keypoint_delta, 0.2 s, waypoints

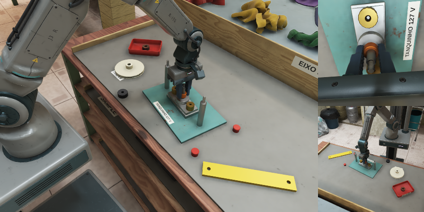R 88 582 656, 0 100 1, -88 1 -48, 23. Base. Camera 661, 0 70 71, 100 0 0

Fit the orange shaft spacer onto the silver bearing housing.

R500507500496500498504500502 B500500500
